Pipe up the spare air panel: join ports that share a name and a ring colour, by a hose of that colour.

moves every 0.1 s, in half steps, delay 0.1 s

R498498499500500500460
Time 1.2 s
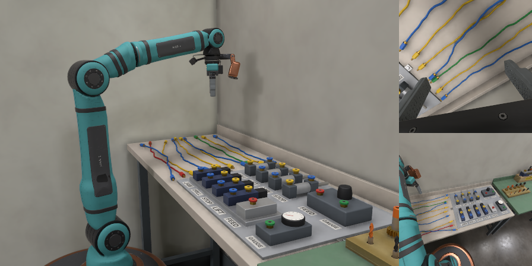C513 R515548654500600500501500600110

R499500491496494499460
R501502481493482497460
R506510460482462496500
R512516438470442493500
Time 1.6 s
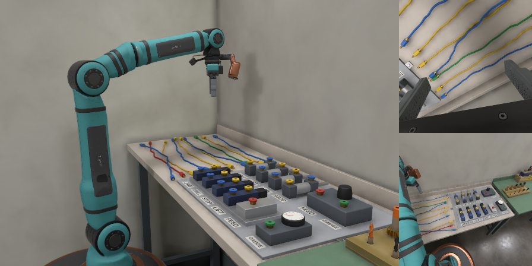C513 R515549653501600497496503600110

R515526418457422495500
R519530403448406498460
R521532393440398506460
R525534388434394512464
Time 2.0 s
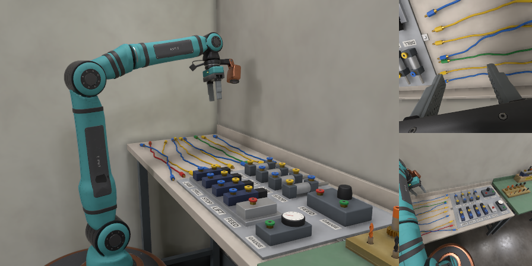C513 R518553640509597476454525585053

R525534386430396521500
R524534385426400528500
R524534385423406535500
R525536386420410543500
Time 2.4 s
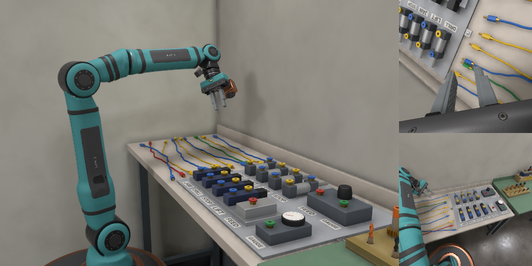C513 R522559621521584449414540532026

R523534391421420547500
R521530399424430549500
R515524418435446542500
R512518438451460533500
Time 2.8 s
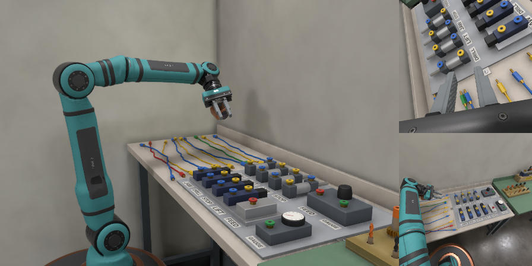C513 R527565604529563428404518476026

R508512460468476522500
hold
hold
hold
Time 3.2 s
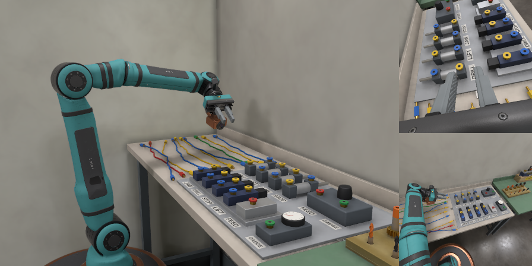C513 R528567598532553422408500462026

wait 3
R496496499
R494496498
hold
hold
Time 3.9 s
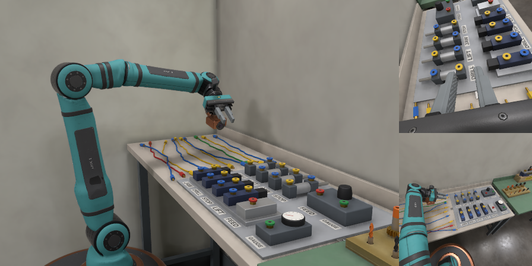C513 R528567597532553422408500462026

hold
R500498500500500500524
R505508508506500502500
R514520520515500506500
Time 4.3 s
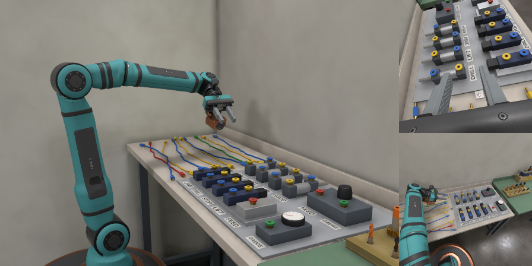C513 R528567597532553422408500462050

R528542538530500511500
R543564557544500519500
R556584574557500524500
R563596583567500527500
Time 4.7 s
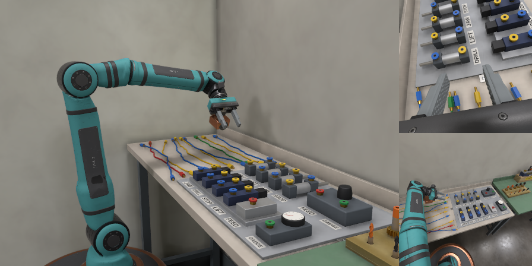C513 R533575604528568432408500462050

R560598580565500526500
R552594566556500523500
R538582542539500515500
R523570519
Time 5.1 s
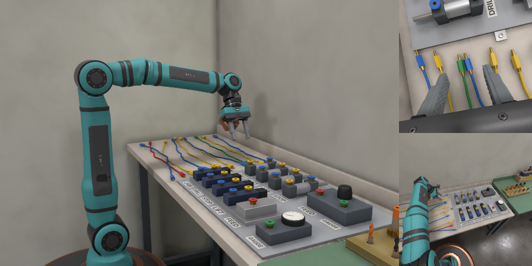C513 R543591616516590459408499462050

R509546503
R502524501504498501500
R498506499
hold
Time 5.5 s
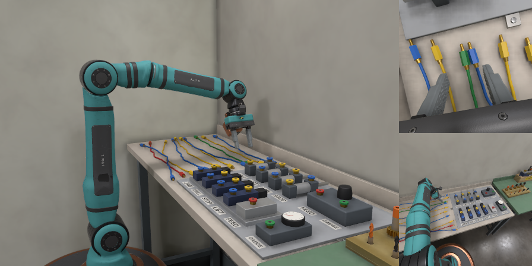C513 R545599618514593465408500461050

hold
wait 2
R497506501507500503462
R498518506515500506500
R497536509526498512500
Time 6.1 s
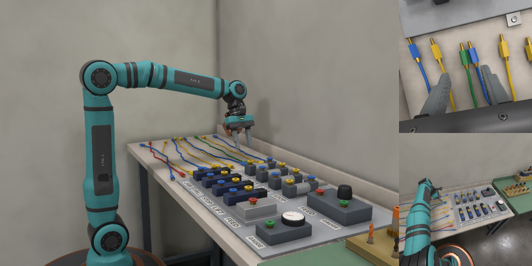C513 R545599618514593467408500461034

R495548513533498514500
R495554513531498514500
R494554511524498509500
R495548507515498506500
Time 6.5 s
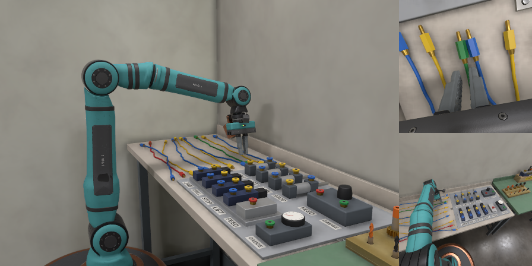C513 R544607620507598483408499460012

R497542503
R507528503
R517514506
R524502511
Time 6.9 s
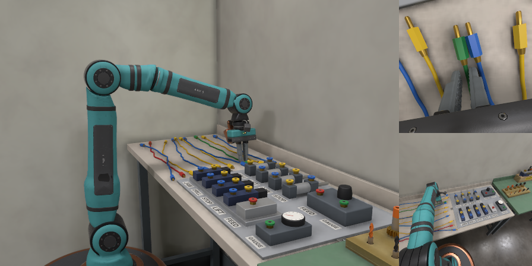C513 R545614621505599487409500459012

R524496511
R516478508
R510458502497500497500
R503436486485494490500
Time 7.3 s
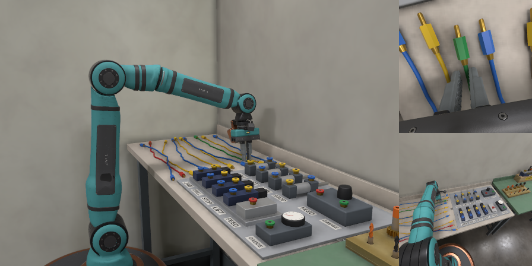C513 R549613623505599487409500459012

R500426472471490485538
R497430467466488483500
R497440469468488484500
R497460480476492489500
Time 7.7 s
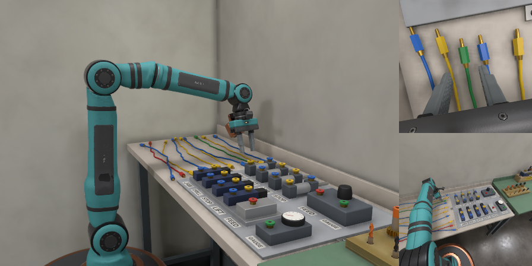C513 R549602619514596474411500455049

hold
R500492496
hold
hold
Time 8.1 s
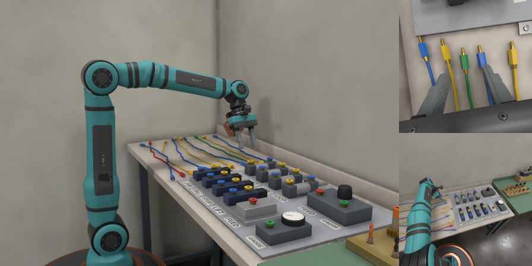C513 R549599617518593467412500452050

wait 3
R502520494500504500474
R506542489500510500500
R510560485498512499500
R513564483499512497500
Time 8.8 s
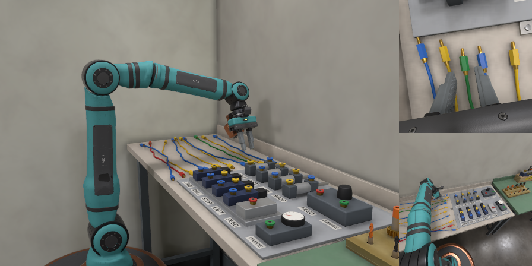C513 R549601617517593466411500454024

R509560482
R506548483
R502530488
hold
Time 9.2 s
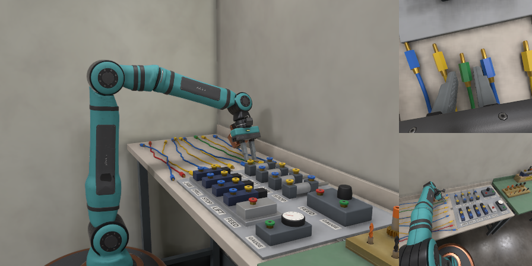C513 R551611614516592465409500459024

hold
R499500497
R499498497500500500476
hold
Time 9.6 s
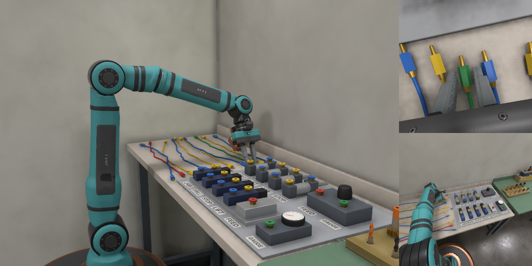C513 R551614613516592465409500459024

R498498499
hold
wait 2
R488478493
R475456486503502499500
